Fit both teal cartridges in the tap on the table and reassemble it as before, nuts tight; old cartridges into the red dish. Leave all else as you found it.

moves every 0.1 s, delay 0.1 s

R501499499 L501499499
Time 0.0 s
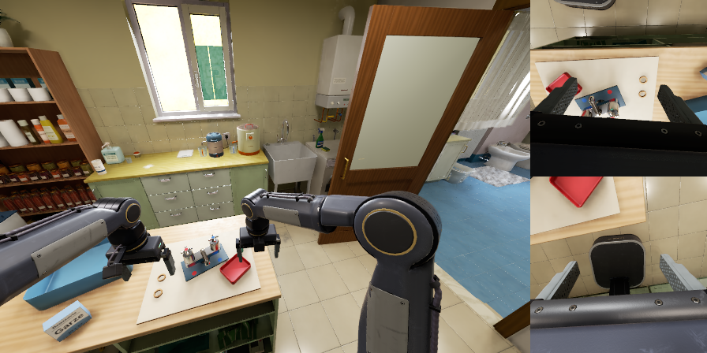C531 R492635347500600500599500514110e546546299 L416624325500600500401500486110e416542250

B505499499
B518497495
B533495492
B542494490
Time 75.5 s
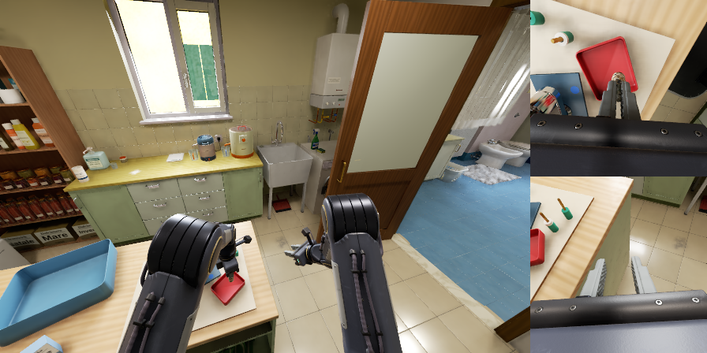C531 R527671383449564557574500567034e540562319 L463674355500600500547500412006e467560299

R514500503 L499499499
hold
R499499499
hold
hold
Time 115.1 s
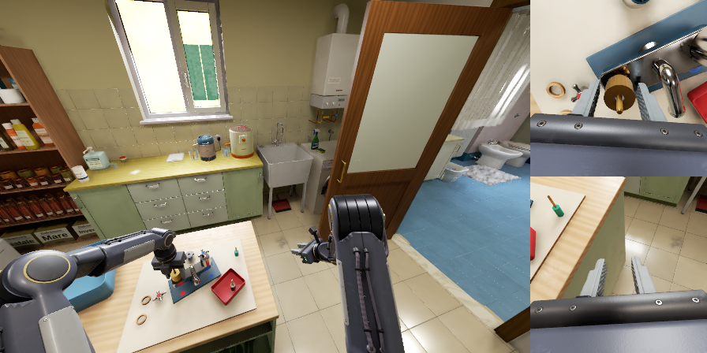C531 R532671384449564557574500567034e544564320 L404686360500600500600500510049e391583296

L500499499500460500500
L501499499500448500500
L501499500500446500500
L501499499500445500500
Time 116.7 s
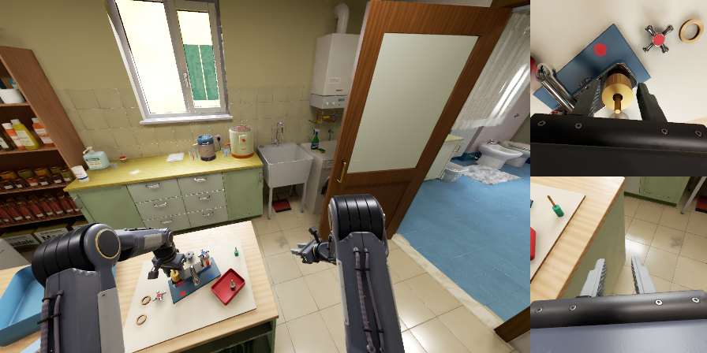C531 R532671384449564557574500567034e544564320 L404686360500600500400500501049e412572304

L500499499500446500500
L500499499500446500500
L500499499500445500500
L500499499500445500500
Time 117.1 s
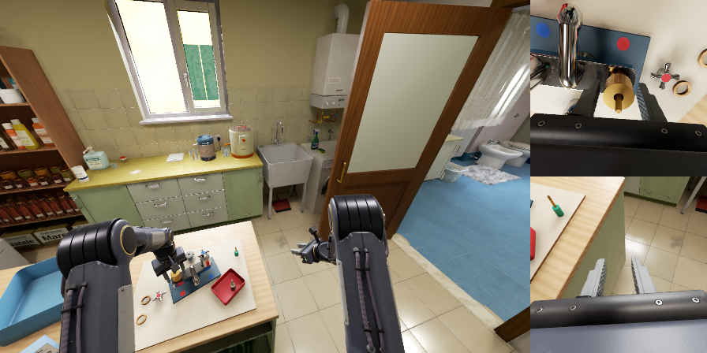C531 R532671384449564557574500567034e544564320 L404685360500600500430500428049e420571307

L500499499500445500500
L500499499500446500500
L500500499500446500500
L501500499501446500500
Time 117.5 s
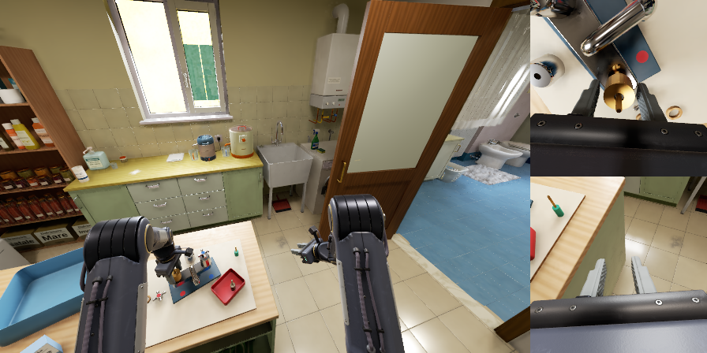C531 R532671384449564557574500567034e544564320 L404685360500600500504500400049e428571310

L501499499501445500500
L500499499500446500500
L500499499500445500500
L500500499500446500500
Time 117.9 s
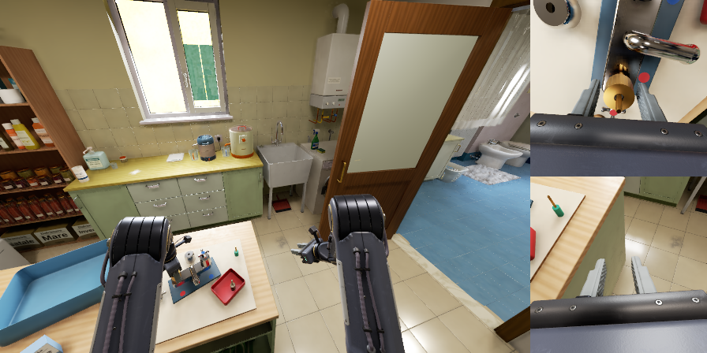C531 R532671384449564557574500567034e544564320 L404685360500600500576500435049e436572313

L500500499500447500500
L500499500500464500500
hold
hold
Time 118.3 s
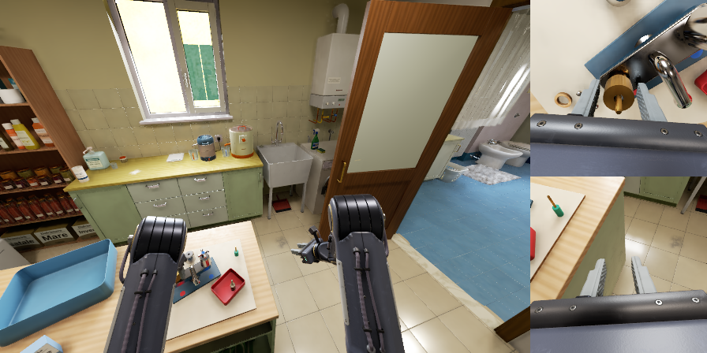C531 R532671384449564557574500567034e544564320 L404685360500600500600500492049e442575315

L500499499500500500460
L500499499500500500460
L500500499501500500460
hold
L500499499500500500460
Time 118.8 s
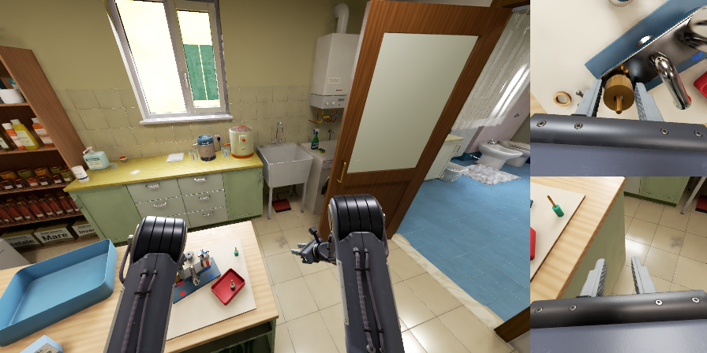C531 R532671384449564557574500567034e544564320 L404686360500600500600500492037e443575315

L500499499500500500490
L500499499500500500490
L500499499500500500490
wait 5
L500499499500513500500
L500499499500525500500
L500499499500530500500
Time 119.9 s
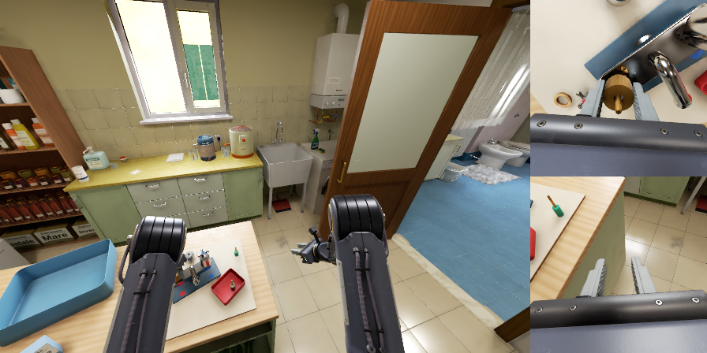C531 R532671384449564557574500567034e544563320 L404686360500600500599500485036e442575315

L499499499500530500500
L499499499500530500500
L499499499500531500500
L499499499500530500500
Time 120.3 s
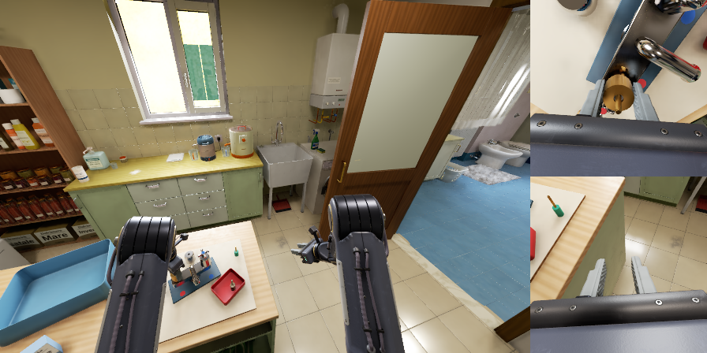C531 R532671384449564557574500567034e544564320 L404686360500600500583500444036e437573313

L499499499500530500500
L499499499500530500500
L499499499500530500500
L499499500500530500500
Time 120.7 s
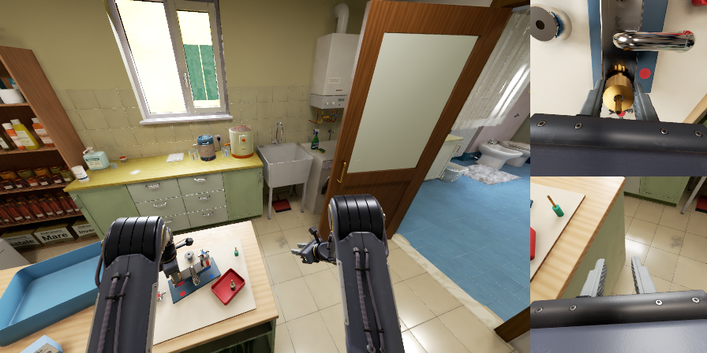C531 R532671384449564557574500567034e544564320 L404686360500600500550500413036e433572312

L499499500500530500500
L499499500500531500500
L499499500500531500500
L499499500500530500500
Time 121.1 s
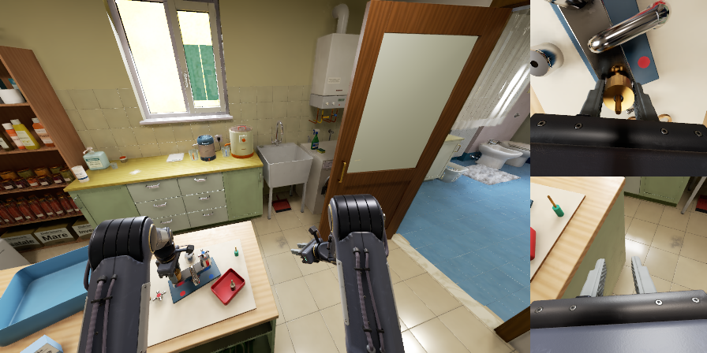C531 R532671384449564557574500567034e544564320 L404686360500600500507500400036e428571310

L499499500500530500500
L499499500500530500500
L499499500500530500500
L499499500500530500500
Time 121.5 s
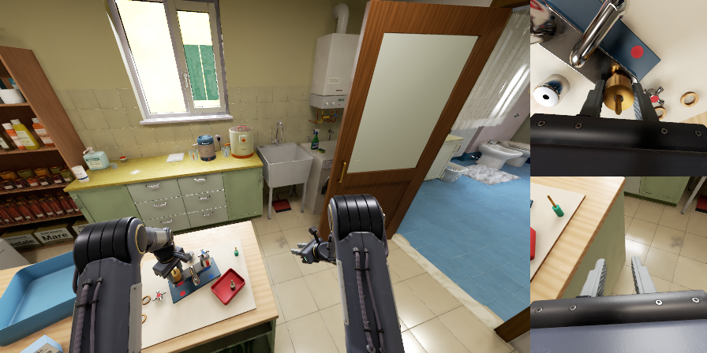C531 R532671384449564557574500567034e544564320 L404686360500600500462500407036e424571309

L499499500500530500500
L499499500500531500500
L499499500500531500500
L499499500500530500500
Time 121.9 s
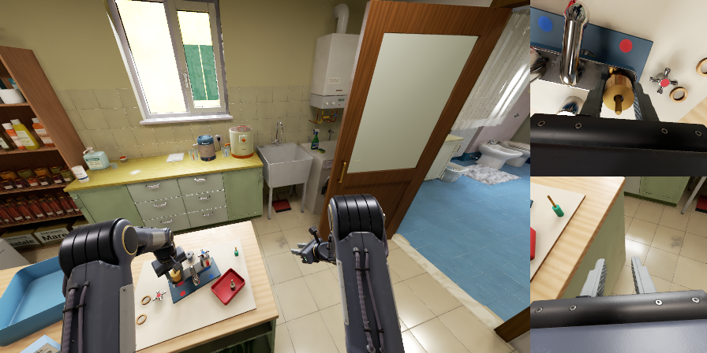C531 R532671384449564557574500567034e544564320 L404686360500600500425500433036e420571307

L499499500500530500500
L499499500501530500500
L499499501501530500500
L499499501500530500500
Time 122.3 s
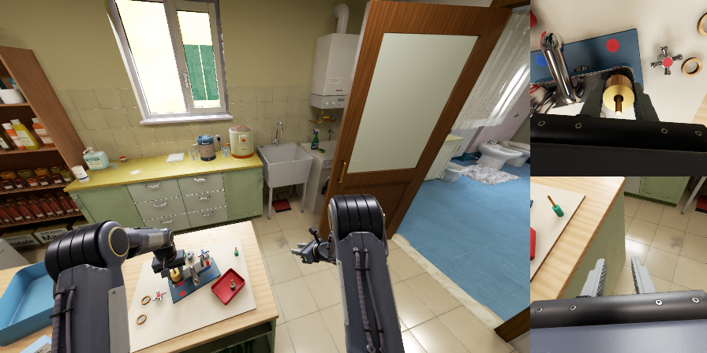C531 R532671384449564557574500567034e544564320 L404686360500600500404500472036e416571306

L500499501500530500500
L500499501501531500500
L500499500501530500500
L500499499500495500500
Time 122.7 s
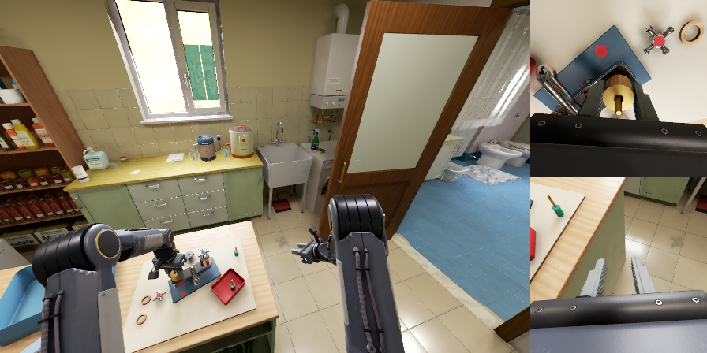C531 R532671384449564557574500567034e544564320 L404686360500600500401500517036e412572304

hold
hold
hold
hold
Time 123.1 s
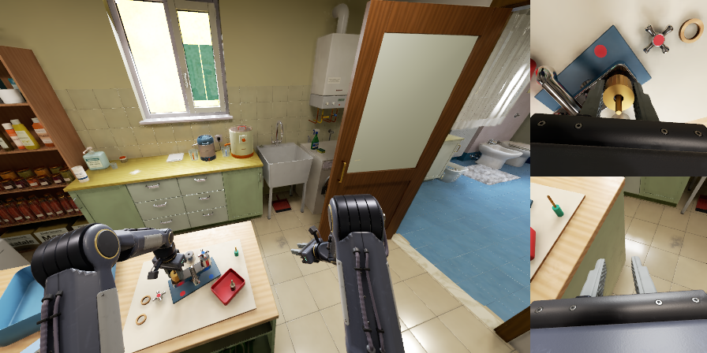C531 R532671384449564557574500567034e544564320 L404686360500600500401500513036e412572304

L500499499500502500500
L500499499500505500500
hold
hold
L500499499500502500514
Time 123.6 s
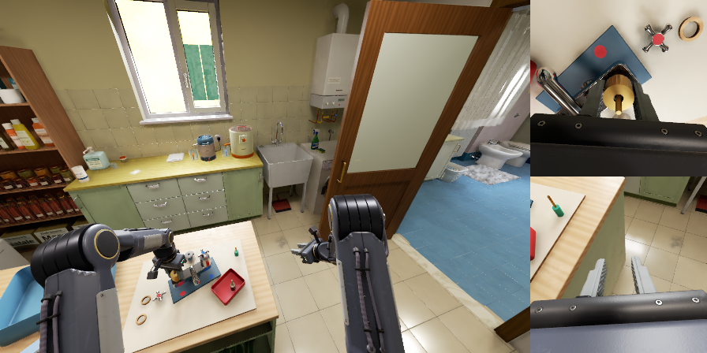C531 R532671384449564557574500567034e544564320 L404686360500600500401500515036e412572304

hold
hold
hold
hold
hold
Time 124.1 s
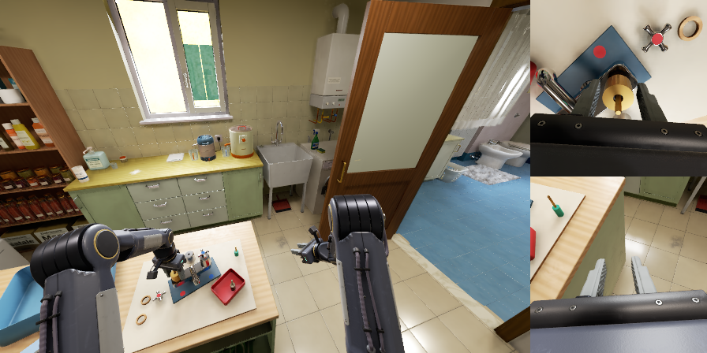C531 R532671384449564557574500567034e544564320 L404686360500600500401500516050e412572304

L501497499
L501485499
L501473502500501500509
L500473511500506500500
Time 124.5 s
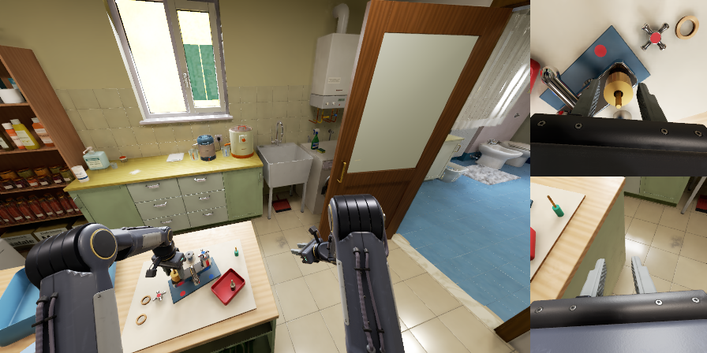C531 R532671384449564557574500567034e544564320 L404682360500600500401500517057e412571303

L500480523500511500500
L500491533500515500500
L501498540500518500500
L500501542500519500500
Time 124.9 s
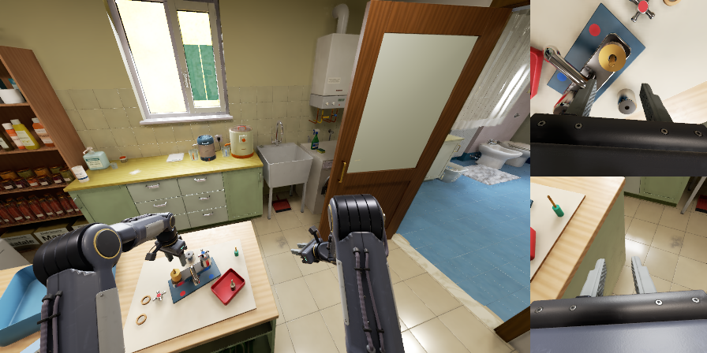C531 R532671384449564557574500567034e544564320 L404675371500600499406500534059e412572304

L500502542501519500500
L500510535501517500500
L500518527501513500500
L500524515501507500500
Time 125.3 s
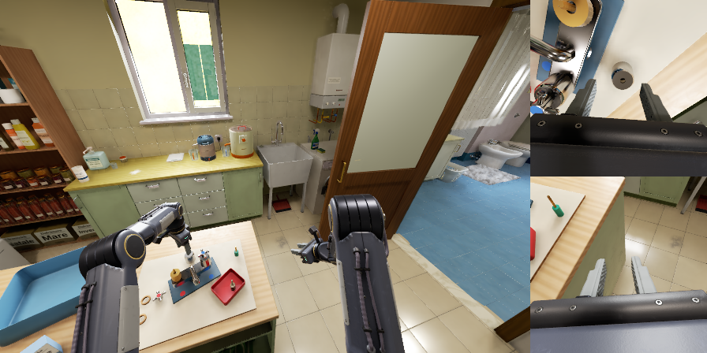C531 R532671384449564557574500567034e544563320 L404678387500600499418501558059e414587315

L500524505
L500515500
hold
hold
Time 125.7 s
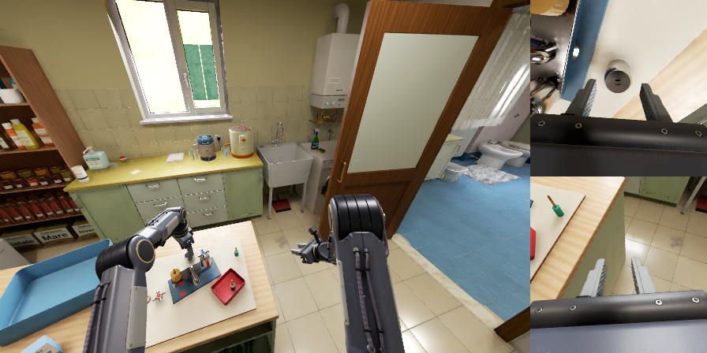C531 R532671384449564557574500567034e544563320 L404686390500600500421500561059e414597318

hold
hold
hold
L501499499
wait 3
L501503498500501501500
L501507498
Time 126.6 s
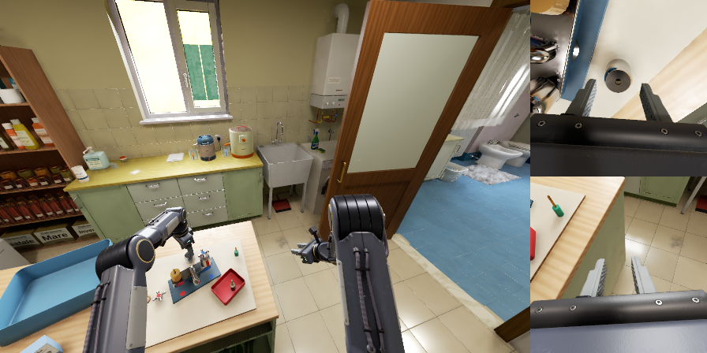C531 R532671384449564557574500567034e544563320 L404686390500600500421500561059e414596318

L501513499499501500500
L500517499
L500516499
L500510499
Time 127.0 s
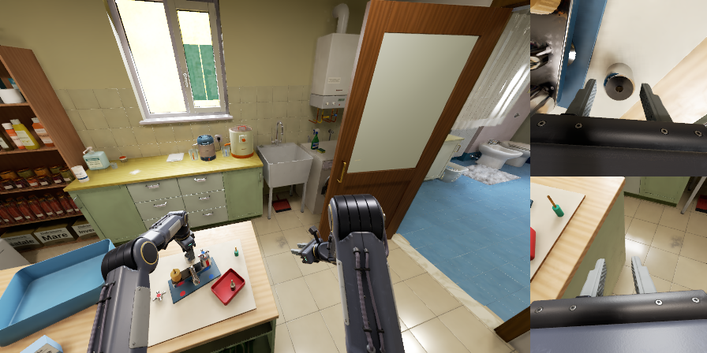C531 R532671384449564557574500567034e544563320 L404693390500600499421501562059e415600320

L500505499
hold
hold
L500499499501500500460
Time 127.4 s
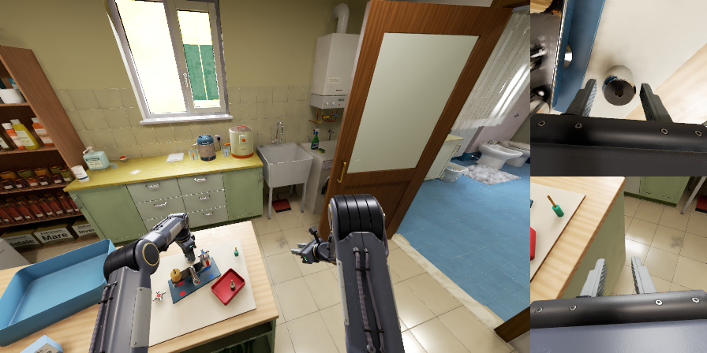C531 R532671384449564557574500567034e544563320 L404695390500600499421500562059e415602320

L500499499501500500460
L500499498500500500460
hold
L500499499500500500460
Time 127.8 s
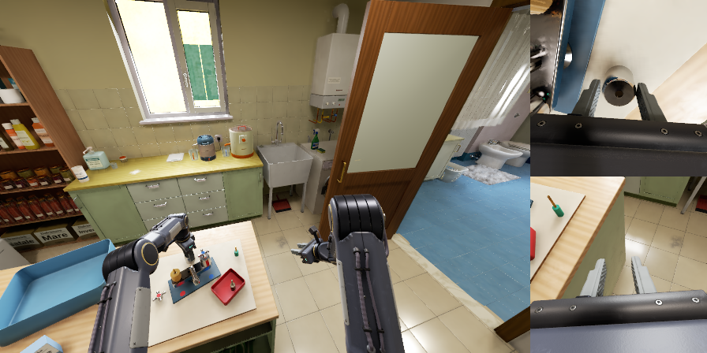C531 R532671384449564557574500567034e544563320 L404695390500600500421500562045e415602320

L500499499500500500490
L500497499500500500490
L501487499500500500490
L501475499
L501463495
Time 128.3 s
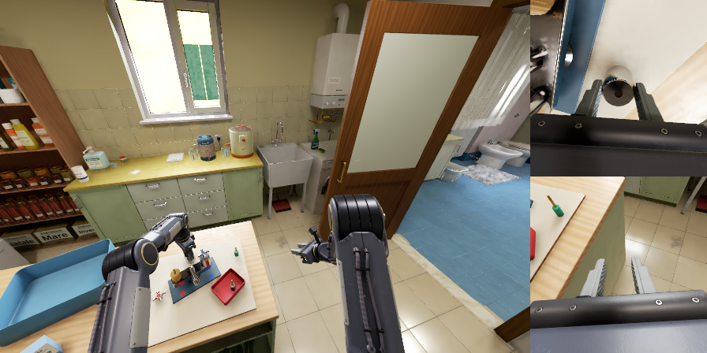C531 R532671384449564557574500567034e544563320 L404693390500600500421500562044e415601320

L500457490500501500500
L500461483500507500500
L500470476500513500500
L500474469500516500500
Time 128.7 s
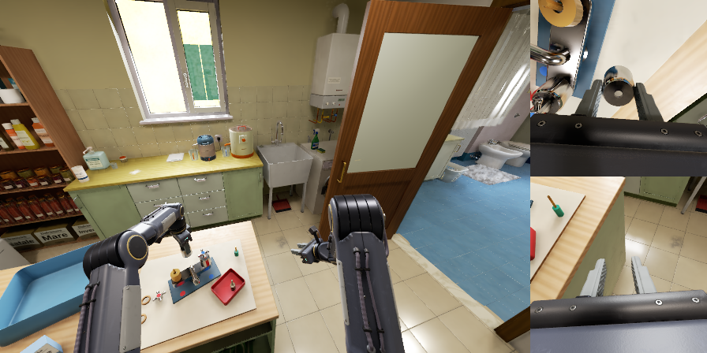C531 R532671384449564557574500567034e544563320 L404677386500600500424500565044e414587314

L500473464500517500500
L500473462499517500500
L501475463499516500500
L501478465499516500500
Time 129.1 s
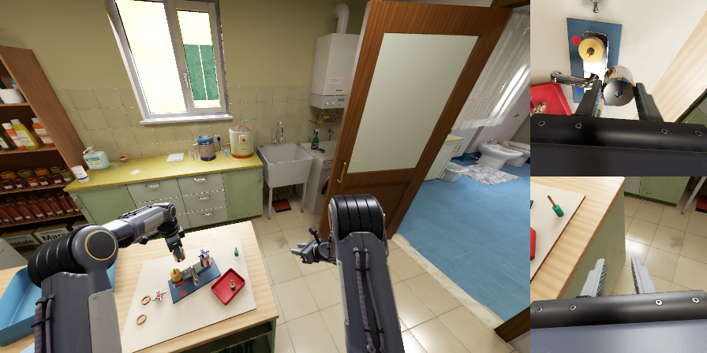C531 R532671384449564557574500567034e544563320 L404666372499600500442500581044e410571302

L500483470500514500500
L500498481500508499500
L500511491
L500511497
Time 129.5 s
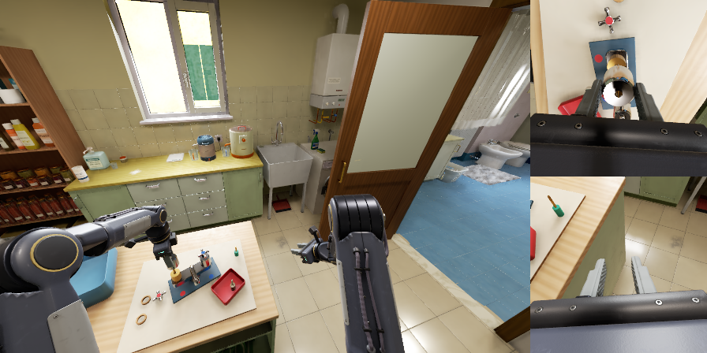C531 R532671384449564557574500567034e544564320 L404660361500600500459500591044e408562292

hold
hold
L499504499
L499510499
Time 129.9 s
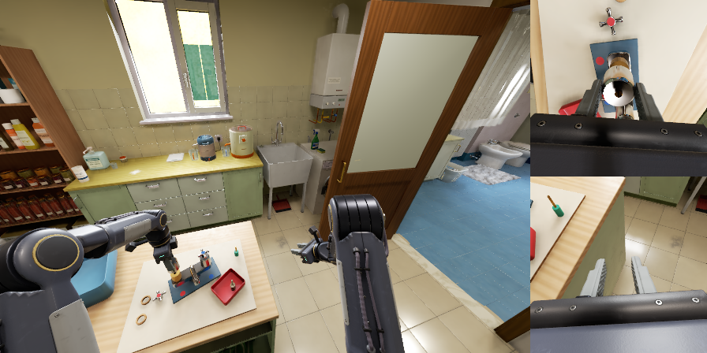C531 R532671384449564557574500567034e544564320 L404663360500600500459500591044e407563293

L499516498
L500519498
L500516499
L501511499
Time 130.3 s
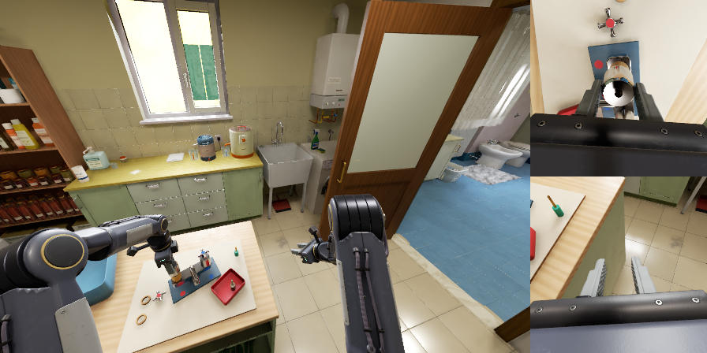C531 R532671384449564557574500567034e544564320 L404669359500600500459500591044e406566295

L501505499
hold
hold
hold
L500508499
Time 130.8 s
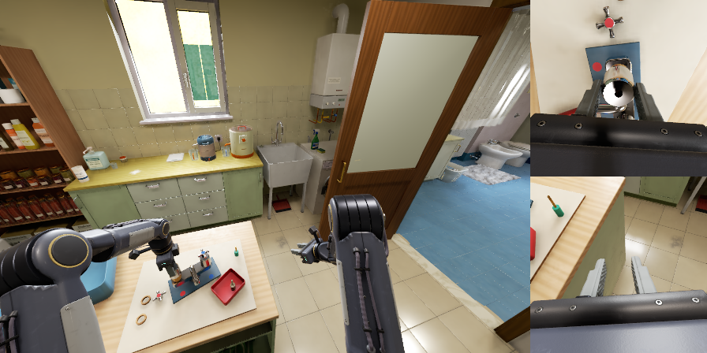C531 R532671384449564557574500567034e544564320 L404673359500600500459500591044e406567296

L500516499
L500519499
L500517499
L500515499
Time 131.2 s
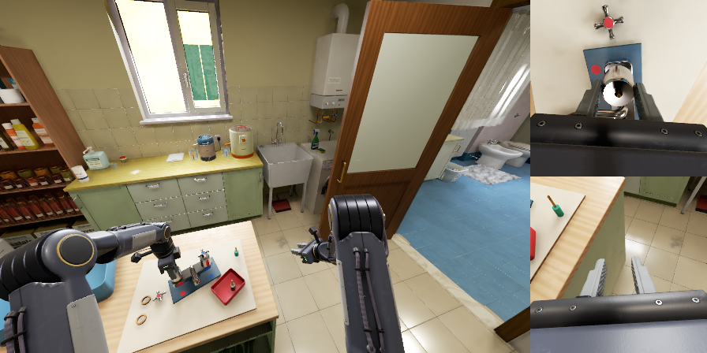C531 R532671384449564557574500567034e544564320 L404678360500600500459500591044e406570298

L500512499
L500514499
L500518498
L500515498
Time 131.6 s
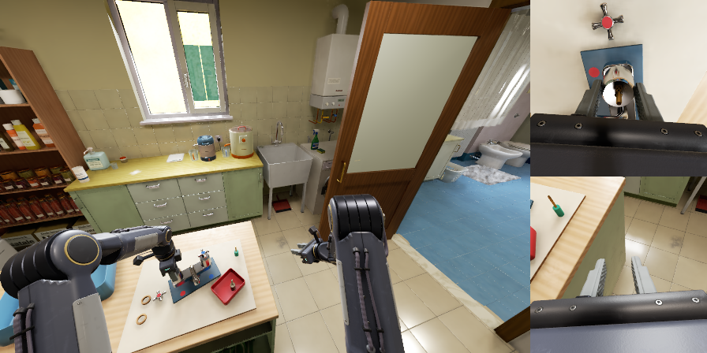C531 R532671385449564557574500567034e544564321 L403682360500600500459500591044e405573301

hold
hold
L500515498
L500517498
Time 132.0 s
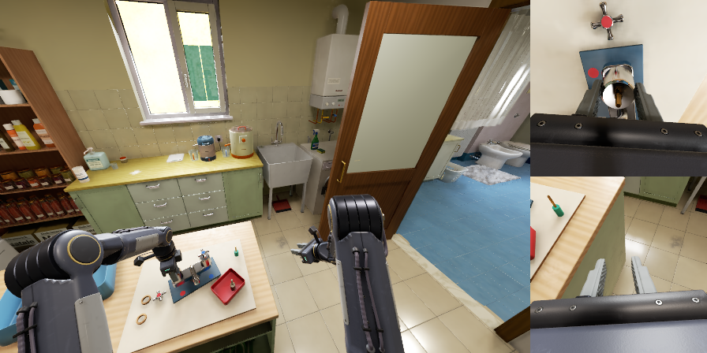C531 R532671385449564557574500567034e544564321 L403683361500600500459500591043e405573301

hold
hold
hold
L500507497
L500500497499500500511
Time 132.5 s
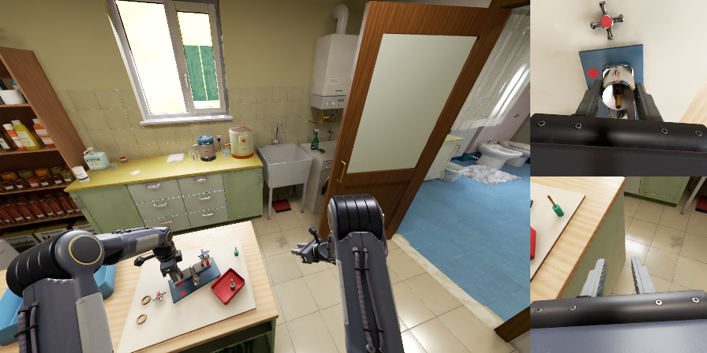C531 R532671385449564557574500567034e544564321 L403683361500600500459500591043e404573302

L500499498
L500499498500500501500
hold
hold
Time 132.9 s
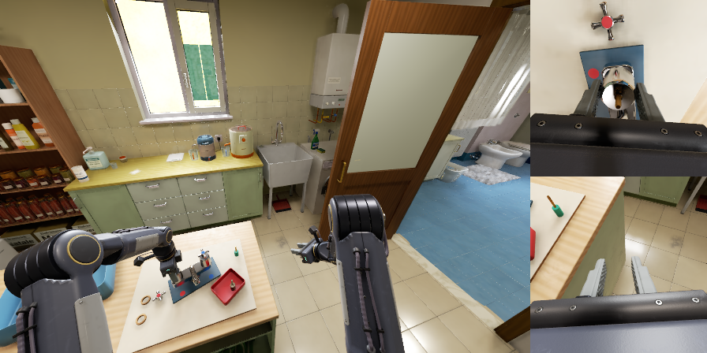C531 R532671384449564557574500567034e544563320 L404683360500600499459501591053e405573301

hold
L500498499
L500491499
L501484499
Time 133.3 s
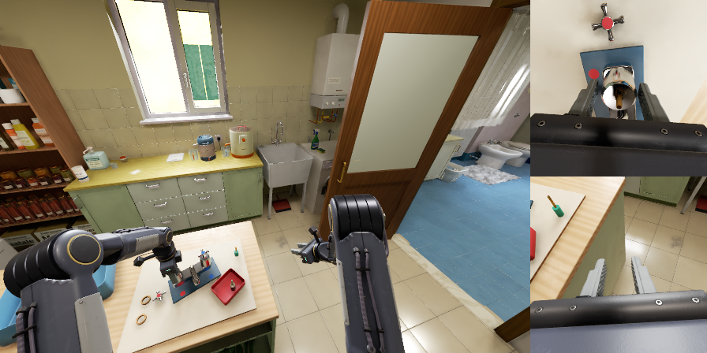C531 R532671384449564557574500567034e544563320 L404683359500600500459500591054e405572300

L501482499
L500484499
L500490499
hold
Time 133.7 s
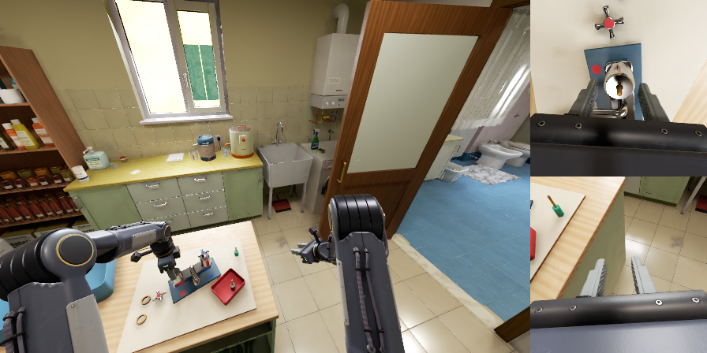C531 R532671384449564557574500567034e544563320 L404676359500600500459500591054e406569298

hold
L500500499500500500462
hold
hold
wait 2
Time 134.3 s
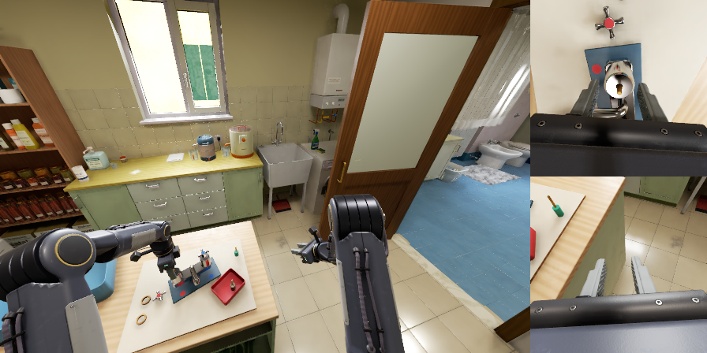C531 R532671384449564557574500567034e544563320 L404676359500600500459500591044e406569297

hold
hold
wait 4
L501503500
L501508499
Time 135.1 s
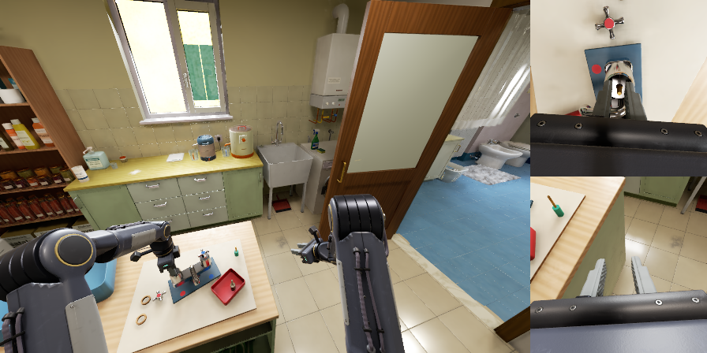C531 R532671384449564557574500567034e544564320 L404676359500600500459500591016e406569297

L500510499
L500511499
L500515499
L499519499
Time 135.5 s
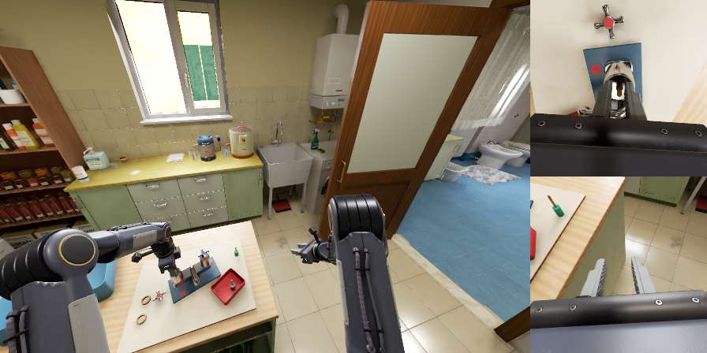C531 R532671385449564557574500567034e544564321 L403677360500600500459500591016e405570299

L499520498
hold
hold
L499512499
L499504499
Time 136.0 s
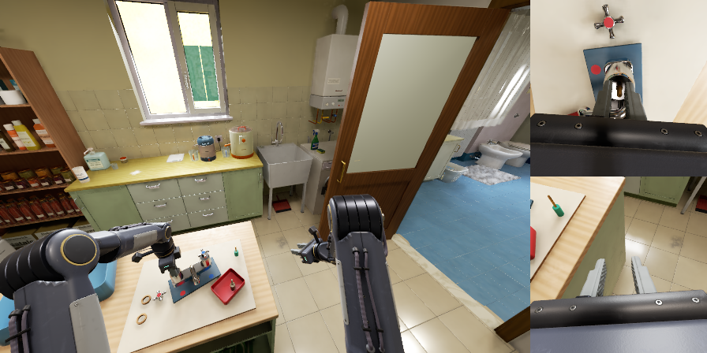C531 R532671385449564557574500567034e544564322 L403678361500600500459500591016e405570300

L500498499
L499492499500501500534
L498485496500502500500
L495484493501505500500
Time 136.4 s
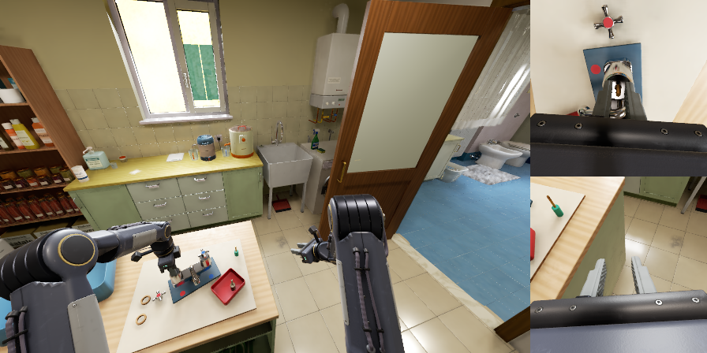C531 R532671384449564557574500567034e544563320 L404676360500600499459501591016e406569298

L489491488501510500500
L483500484500515500500
L481504482500518500500
L480506482500519500500
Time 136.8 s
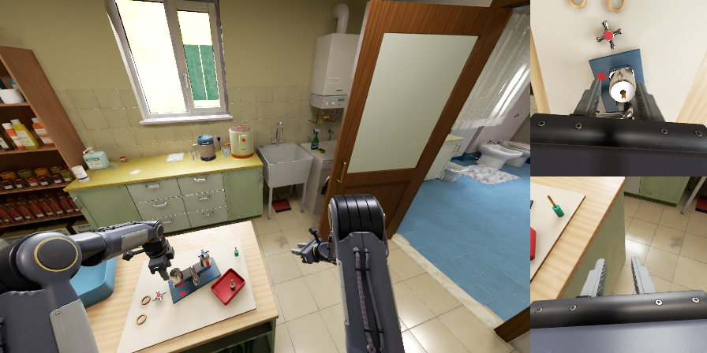C531 R532671384449564557574500567034e544563320 L399673355500600500472500596050e403567293

L483507484500519500500
L485511486500518500500
L488523488500512500500
L490534490500506501500
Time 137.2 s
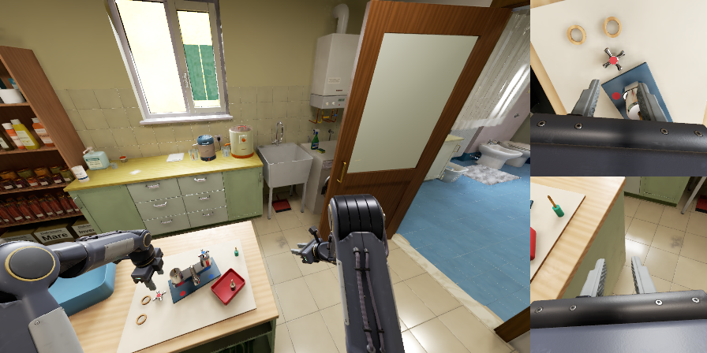C531 R532671384449564557574500567034e544563320 L391676349500600500500500600050e397567289

L494534494
L498527497500501500500
L500514499
hold
